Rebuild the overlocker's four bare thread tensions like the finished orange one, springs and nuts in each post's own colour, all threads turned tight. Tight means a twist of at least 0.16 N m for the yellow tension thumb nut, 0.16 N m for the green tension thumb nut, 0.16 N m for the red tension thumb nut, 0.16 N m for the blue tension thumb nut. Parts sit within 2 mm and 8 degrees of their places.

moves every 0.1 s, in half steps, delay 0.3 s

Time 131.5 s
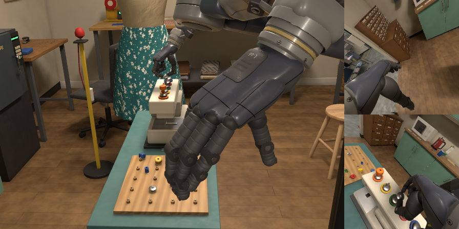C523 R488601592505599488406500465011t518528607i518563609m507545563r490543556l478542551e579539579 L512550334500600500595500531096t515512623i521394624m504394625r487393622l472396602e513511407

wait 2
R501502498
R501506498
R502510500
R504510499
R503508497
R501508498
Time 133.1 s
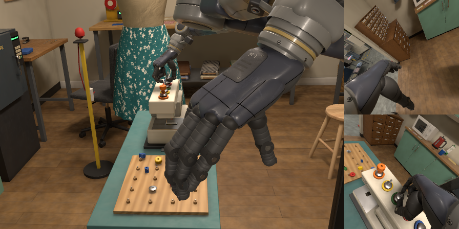C523 R488607592505599488406500465011t518528607i518563608m507545563r490543556l478542551e578543579 L512550334500600500595500531096t515512623i521394624m504394625r487393622l472396602e513511407

R503504497t498509495i502488494
hold
hold
hold
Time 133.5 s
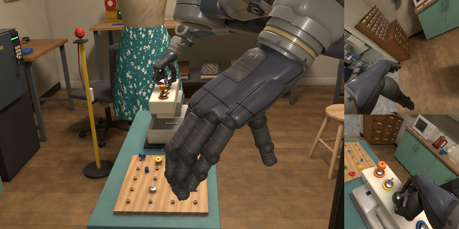C523 R488610592505599487406500465011t518528607i518563608m507545563r490543556l478542551e577545578 L512550334500600500595500531096t515512623i521394624m504394625r487393622l472396602e513511407

Rt499505497i501493496
R502496500t500501500i500499500
R502492500t500499500i500501500
R501486498t500497501i500503500
R501474498t500495500i500504500e499480504
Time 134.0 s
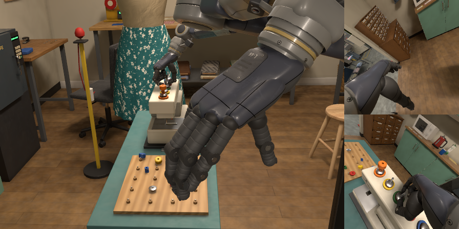C523 R488610592505599488406500465011t517528607i518563609m507545563r490543556l478542551e578545578 L512550334500600500595500531096t515512623i521394624m504394625r487393622l472396602e513511407

R501462498t500491500i499510499m500499504r500499504l500500502
R502444491t500494500m500500506l500499503
R501436479t499497499i499505499m500500506r500497504l501497504
R499450447500498500500m500500506r500499505l501498505e515470502
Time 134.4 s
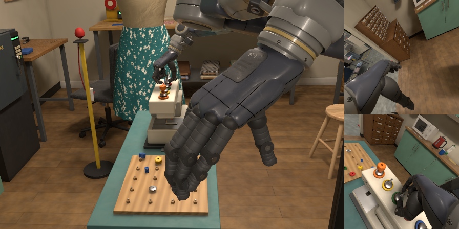C523 R488606592505599488406500465017t517524608i517567609m507545563r490543556l478542551e578541579 L512550334500600500595500531096t515512623i521394624m504394625r487393622l472396602e513512407

R494472413t500500499m500499505r500499505l500500503e515476502
R492490397500496500500r500501503l500500503e509482502
R494500394500496500500r500500502e502486501
R492508395500494502500e492490500
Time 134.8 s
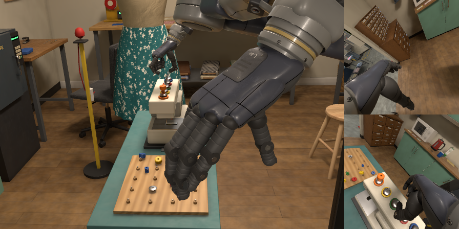C523 R487595584505599488407500464024t516520607i516574608m507544572r490540563l479539557e582535580 L512550334500600500595500531096t515512623i521394624m504394625r487393622l472396602e513511407

R492520397500494500500l500500501e485498500
R493530401500494500500m500500501e477498500
R494538403500494500500e467502498
R492540405498494500500e464510497
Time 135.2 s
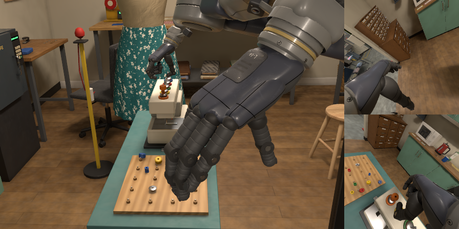C523 R485597558505599488408500460024t517520606i516574608m507544574r490540566l479539559e581532580 L512550334500600500595500531096t515512623i521394624m504394625r487393622l472396602e513511407

R495546406498494500500e457514494
R495552408500492502500e446510491
R494554411500492502500e441512488
R494554413500494500500e438514485
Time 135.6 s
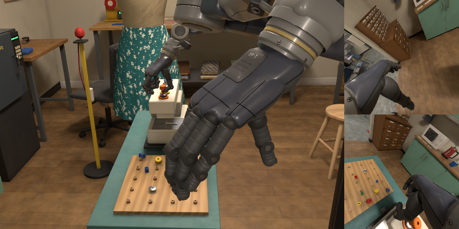C523 R483605540506599488410500457024t517520606i516574608m507544575r490540566l478539559e573534579 L512550334500600500595500531096t515512623i521394624m504394625r487393622l472396602e513511407

R495556415500494500500e433514480
R495558415500494502500
R493558415500494502500
R493558415500494500500
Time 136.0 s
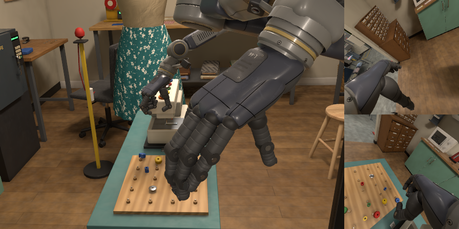C523 R481619519507599489413501451024t517520606i516574608m507544575r490540566l478539559e560536576 L512551334500600500595500531096t515512623i521394624m504394625r487393622l472396602e513511407

R495560417500494500500
R496560419500494502500
R496560419500496502500e448554449
R494562419500496502500
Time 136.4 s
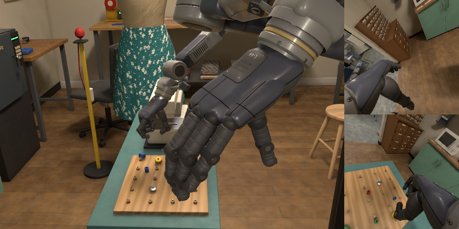C523 R479630502508599489415501447024t517520606i516574608m507544575r490540566l478539559e545543568 L512550334500600500595500531096t515512623i521394624m504394625r487393622l472396602e513511407

R495564425500496500500
R498562445
R497554466500498502500
R500542485
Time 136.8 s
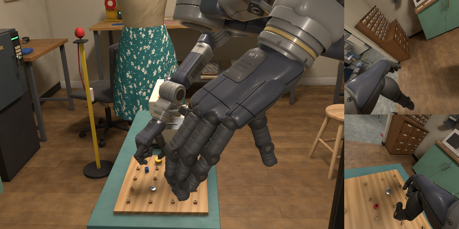C523 R478645484508599489417500444024t517520606i516574608m507544575r490540566l478539559e535556557 L512550333500600500595500531096t515512623i521394624m504394625r487393622l472396602e513511407

R501528498
R502514501
hold
hold
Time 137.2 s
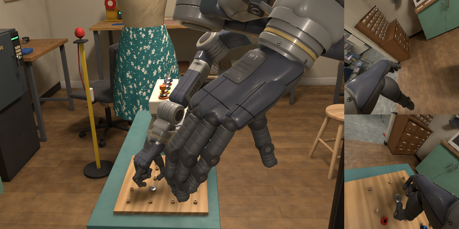C523 R477656478508599490418501443024t517520606i516574608m507544575r490540566l478539559e534563551 L512551333500600500595500531096t515512623i521394624m504394625r487393622l472396602e513511407

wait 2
R502498500
R502504500t500504500i500495500
R500512500
R502514501i500495500
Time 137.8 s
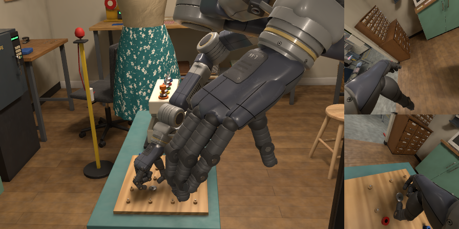C523 R477657478507599490418500443024t517520606i516574608m507544575r490540566l478539559e534564551 L512551333500600500595500531096t515512623i521394624m504394625r487393622l472396602e513511407

Rt501503500i501495500
R502500500i501495500
Rt501503500i501495500
Rt500503500i500495500
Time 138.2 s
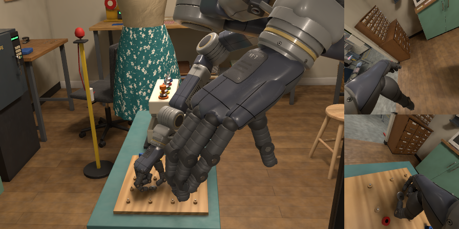C523 R477659478507599490418500443017t517524606i517568608m507544575r490540566l478539559e534564550 L512551333500600500595500531096t515512623i521394624m504394625r487393622l472396602e513511407

Rt500503500i500495500
Rt500501500i500499500
Rt500503498i501497498m500500499
R504498499t500506497i501494496m500500497r500500497l501500497
R504492499t500509496i501491495
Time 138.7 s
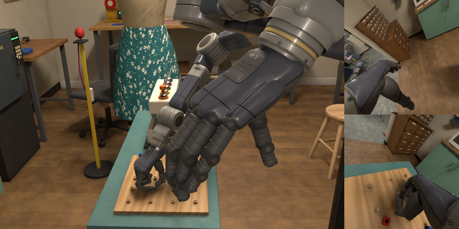C523 R477659478507599490418500443011t517527607i518562608m507544575r490540566l478539559e534564550 L512551333500600500595500531096t515512623i521394624m504394625r487393622l472396602e513511407

R502482500t500508496m500500497r500500497e497488503
R502470500t500509496i502488495m500500497r500500497l500500498e496482507
R504458507m500500497l500500498e501474518
R503444522500502500500m500500497r500500497l500501498e508464531
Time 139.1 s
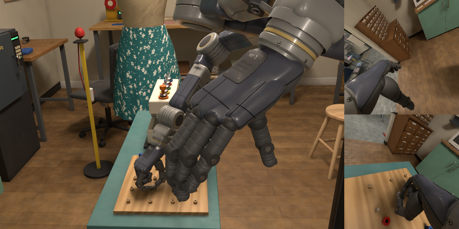C523 R477657478507599490418500443010t518528607i518563608m507544571r490540563l479539557e534564551 L512550333500600500595500531096t515512623i521394624m504394625r487393622l472396602e513511407

R506432542e513446542
R509426562500504500500i502489494m500500497r500501497l500501498e519430549
R511426576500504500500
R512428580500504498500m500500497r500501498l500501498
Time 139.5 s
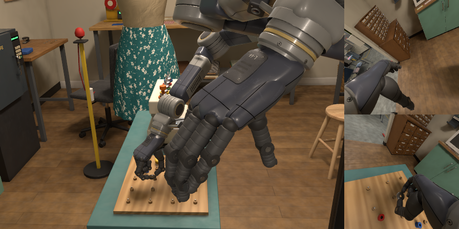C523 R477646483507599490417500444010t518528608i518563609m507544568r490540560l479540554e536556557 L512551333500600500595500531096t515512623i521394624m504394625r487393622l472396602e513511407

R510430582500506498500
R510432582500506500500
R511432584500506500500m500501498r499501499l500501499
R511432584500506498500e570476534
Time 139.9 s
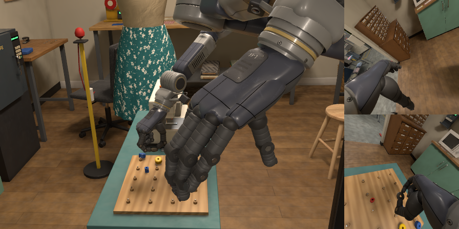C523 R479630501507599489415500447010t518528608i518563609m507544564r490541557l478541552e544540569 L512550334500600500595500531096t515512623i521394624m504394625r487393622l472396602e513511407

R509434584500506498500e571478529
R509436586500506500500e570484524
R510440588500506500500e562486517
R510442590500506500500e557488512
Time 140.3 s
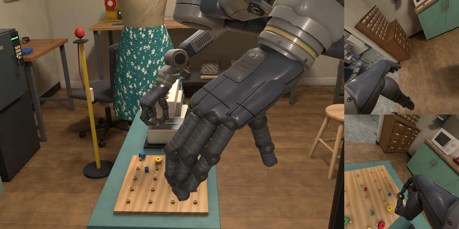C523 R481615519506599489412500452011t518528608i518563609m507545562r490542556l478542551e560533576 L512550334500600500595500531096t515512623i521394624m504394625r487393622l472396602e513511407

R511446594500506500500e554496509
R512452596500506500500e543498506
R510460598500506498500e536502503
R511470602500506498500e525506502
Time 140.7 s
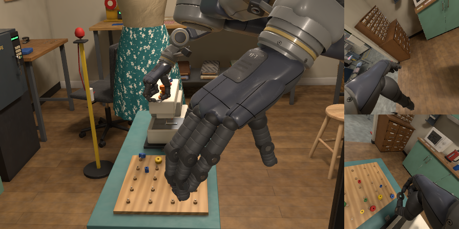C523 R483603539505599489410500456011t518528608i518563608m507545562r490542556l478542551e574531580 L512550334500600500595500531096t515512623i521394624m504394625r487393622l472396602e513511407

R512484604500506500500e521510501
R510494607e510518499
R511502594500502500500e500522498
R509512568e494518500
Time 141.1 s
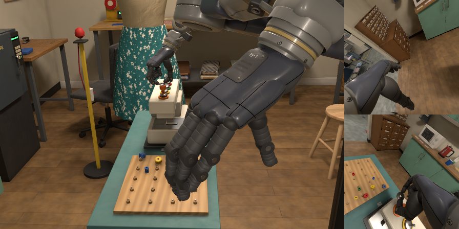C523 R485597562505599488408500460011t518528608i518563608m507545562r490542556l478542551e582532580 L512551334500600500595500531096t515512623i521394624m504394625r487393622l472396602e513512407

R506518540502502500500
R502518516
R500510502
hold
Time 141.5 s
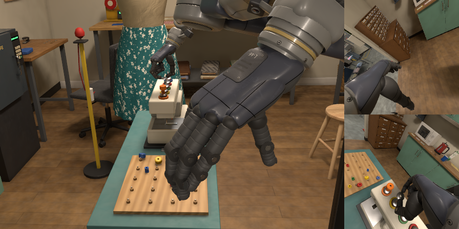C523 R487599578505599487408500461011t518528608i518563608m507545562r490542556l478542551e582536580 L512551334500600500595500531096t515512623i521394624m504394625r487393622l472396602e513512407

R503500497
hold
hold
hold
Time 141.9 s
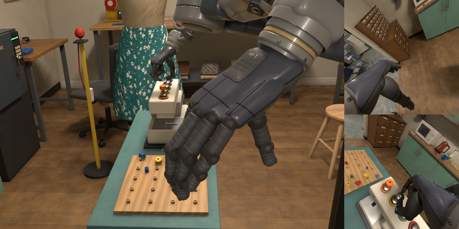C523 R487601579505599488408500461011t518528608i518563608m507545562r490542556l478542551e581537580 L512550334500600500595500531096t515512623i521394624m504394625r487393622l472396602e513512407

hold
R501502498
R503506497
R503510497
R502510500
R502510500
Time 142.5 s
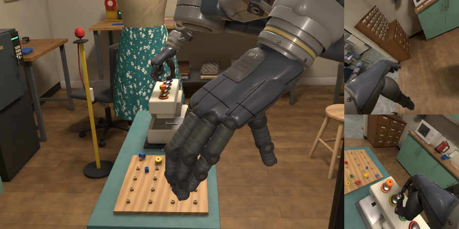C523 R487602578505599488408500461011t518528608i518563608m507545562r490542556l478542551e581538580 L512550334500600500595500531096t515512623i521394624m504394625r487393622l472396602e513512407

R501508498
R501508498
R503510497
R504510499
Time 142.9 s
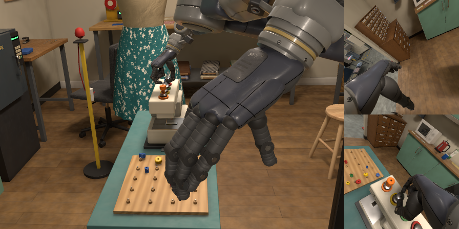C523 R487604579505599488408500461011t518528608i518563608m507545562r490542556l478542551e581540580 L512550334500600500595500531096t515512623i521394624m504394625r487393622l472396602e513512407

R502510500
R501510498
R501508498
R502508500
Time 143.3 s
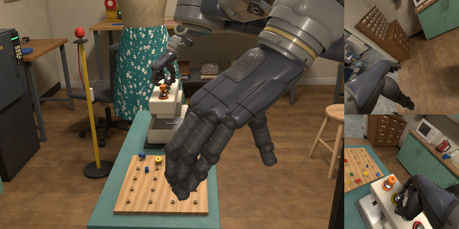C523 R487607579505599488408500461011t518528608i518563608m507545562r490542556l478542551e581541579 L512550334500600500595500531096t515512623i521394624m504394625r487393622l472396602e513512407

R502510500
R501506498
Rt499510494i502489495r500501499
hold
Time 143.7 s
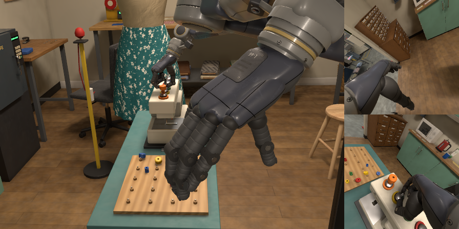C523 R487609579505599488408500461011t518528608i518563608m507545562r490542556l478542551e581543579 L512550334500600500595500531096t515512623i521394624m504394625r487393622l472396602e513512407

R503498497
Rt500509496i502489495
Rt500504498i501495498
R502496500t500499500i500500499
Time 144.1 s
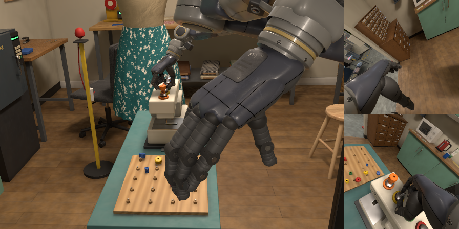C523 R487610578505599488408500461011t517528607i517563609m507545562r490543556l478542551e581543579 L512550334500600500595500531096t515512623i521394624m504394625r487393622l472396602e513512407

R502494500t500498500i500502500
R501490498t500496500i500503500
R501480498t500493501i499508500m500499502r500499502l500499501e500482502
R502468500t499494499i499509499m500499506r500499504l500499502
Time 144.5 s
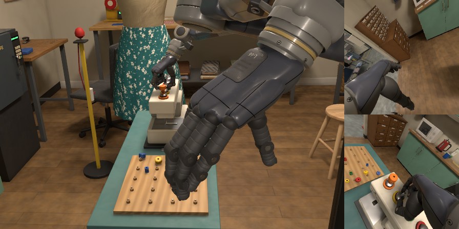C523 R487609579505599488408500461012t517527607i518564609m507545562r490543556l478542551e581543579 L512550334500600500595500531096t515512623i521394624m504394625r487393622l472396602e513512407

R502456491i499506499m500500507r500498507l501498505
R498448476m500500506l501499503
R492458451500502500500m500500506r500500503l501498505
R486478419500506500500t500501500r500500502e494468501
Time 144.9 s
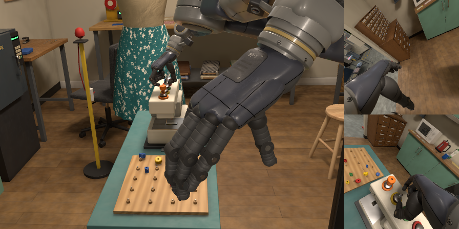C523 R487603578505599488408500461023t516521607i517573608m507544568r490541560l478541553e581539580 L512550334500600500595500531096t515512623i521394624m504394625r487393622l472396602e513512407

R481494402500512500500r500500502e486464501
R480504398500514500500r500500502l500500502e479464499
R481516400500516500500r500500502e464468497
R482530404500516500500e451468494
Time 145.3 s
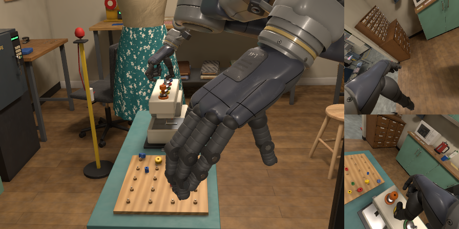C523 R483598563505599488406500466022t516521606i516573608m507544574r490540564l479539558e581532580 L512550334500600500595500531096t515512623i521394624m504394625r487393622l472396602e513512407

R482546412500518500500e437462489
R483558418500520500500e418456479
R486560427500520502500e417472475
R490560436499518502500e435512481
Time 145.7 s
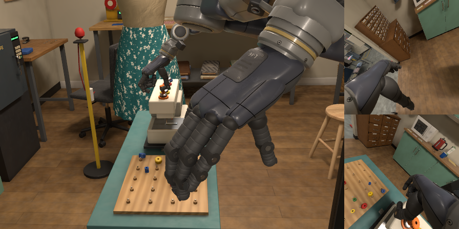C523 R479605542504599488403501478022t516521606i516573608m507544574r490540566l478539560e570524579 L512550334500600500595500531096t515512623i521394624m504394625r487393622l472396602e513512407

R492560442498516500500e459562492
R490568443500518500500e476610494 Le500500500
R488576443500520502500e482634486
R488582443500518502500e483632473
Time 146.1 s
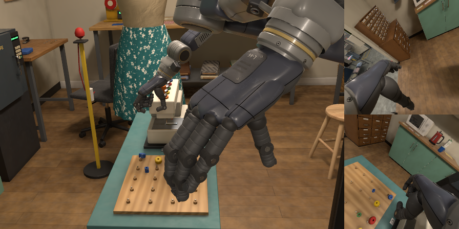C523 R476619528502599487400501490022t516521606i516573608m507544574r490540566l478539560e556526575 L512551333500600500595500531096t515512623i521394624m504394625r487393622l472396602e513512407

R488582443500516502500e482620461
R488582443502516501500e482608453
R491582449502514501500e485596448
R495574464500508500500
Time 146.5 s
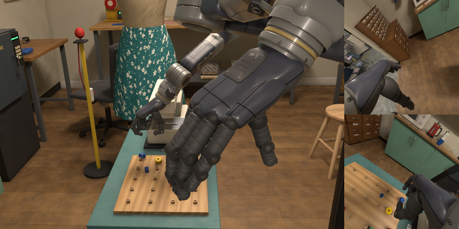C523 R472636515500599486400500503022t516521606i516573608m507544574r490540566l478539560e553553570 L512550334500600500595500531096t515512623i521394624m504394625r487393622l472396602e513512407

R497560480500504500500
R500542492500502502500
R502526500
R502512501
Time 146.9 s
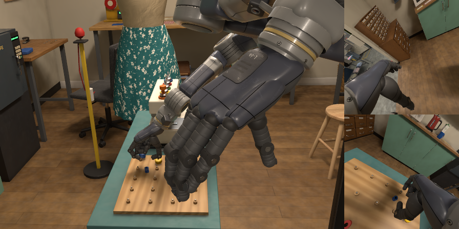C523 R470654507499599487401501510022t516521606i516573608m507544574r490540566l478539560e550569561 L512551333500600500595500531096t515512623i521394624m504394625r487393622l472396602e513512407

hold
hold
hold
hold
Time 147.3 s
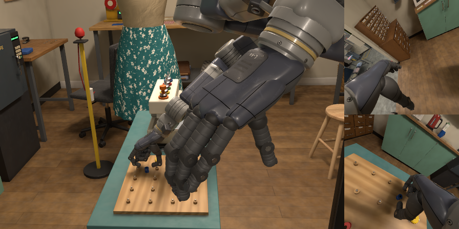C523 R471656507499599487401500510022t516521606i516573608m507544574r490540566l478539560e551573559 L512551333500600500595500531096t515512623i521394624m504394625r487393622l472396602e513512407

hold
R500498502
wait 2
R502502500t500501500i500499500
R502510500t501505500i501494500
R504518499
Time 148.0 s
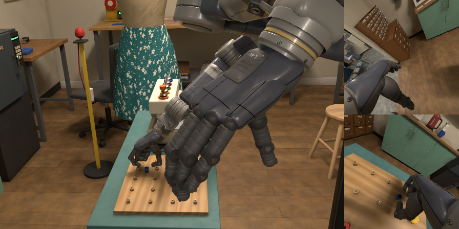C523 R470656507499599487401500510022t516521606i516573608m507544574r490540566l478539560e551572559 L512550333500600500595500531096t515512623i521394624m504394625r487393622l472396602e513512407

R503514497i501495500
Ri500495500
Rt500501500i500495500
Rt500502500i501495500
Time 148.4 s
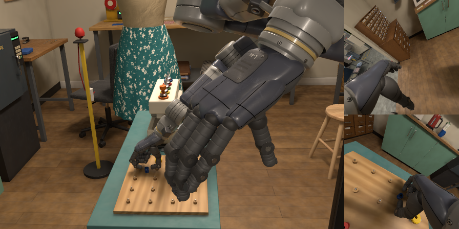C523 R471659507499599487401500510015t517526606i517567608m507544574r490540566l478539560e551574558 L512550333500600500595500531096t515512623i521394624m504394625r487393622l472396602e513512407

R502498501t500503500i501494500
Rt500504500i500495500
Rt500504500i500494500
Rt500504500i500494500
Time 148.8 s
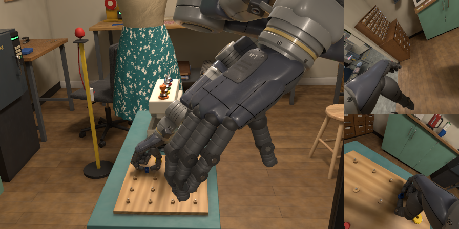C523 R471659507499599487401500510009t517528607i518561608m507544574r490540566l478539560e551574558 L512550333500600500595500531096t515512623i521394624m504394625r487393622l472396602e513512407

Rt500500499i500499499
R502498500t501502498i501497497r500500499l501500499
R502494500t501506497i501494495m500500497r500500497l501500497
R502488500t501507497i502493496
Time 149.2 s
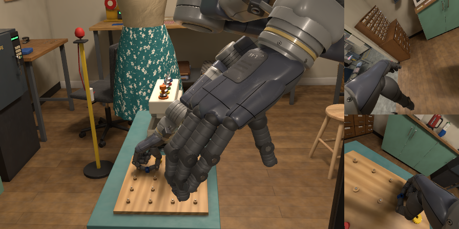C523 R471659507499599487401500510004t517531607i518557609m507544574r490540566l478539560e551574558 L512550333500600500595500531096t515512623i521394624m504394625r487393622l472396602e513512407

R500476500m500500497r500500497l501500497e490482509
R502464501t500506497i502490495m500500497r500500497l501500497
R505448511m500500497
R506436525m500500497r500500497l500500498
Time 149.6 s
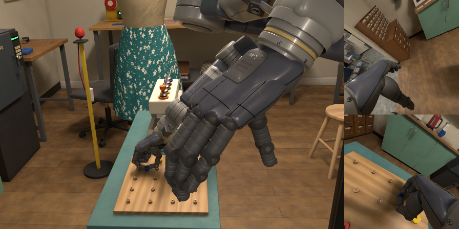C523 R470657507498599487401500511002t518533606i519557608m507544571r490540563l479539557e551573559 L512551333500600500595500531096t515512623i521394624m504394625r487393622l472396602e513512407

R509424543500502500500e510438541
R513418559m500500497r500501497l500501498
R513416567
R513418569m500500497
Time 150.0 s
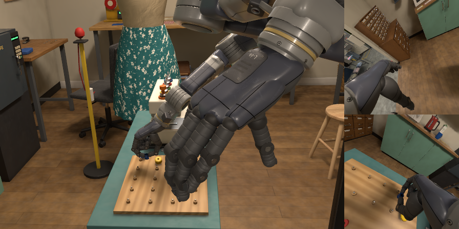C523 R471643512498599487401500511002t518533606i519557609m507544567r490540559l479539554e553563566 L512550333500600500595500531096t515512623i521394624m504394625r487393622l472396602e513512407

R513420569500502498500m500501498r500501498l500501499e527408534
R514420571e530406528
R514420571500502500500e532402521
R514422573m500500499r499502499l500501499
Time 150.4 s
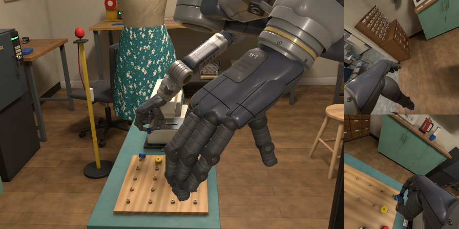C523 R475623529499599487401500512003t518533606i519557609m507544564r490541557l479541552e560545575 L512550334500600500595500531096t515512623i521394624m504394625r487393622l472396602e513512407

R515426577500502500500
R516428579
R517432582500502500500
R517438584
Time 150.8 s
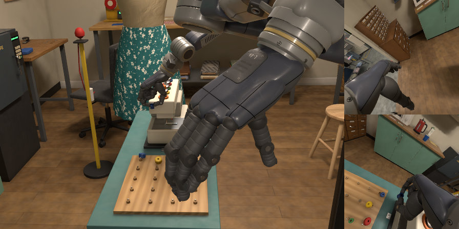C523 R477609544498599487401500514003t518533606i519557609m507545563r490543556l478542551e569525578 L512550334500600500595500531096t515512623i521394624m504394625r487393622l472396602e513512407

R518446588500502498500e549496504
R518454595e547508505
R519464598500502500500e538524505
R519474600e532534504
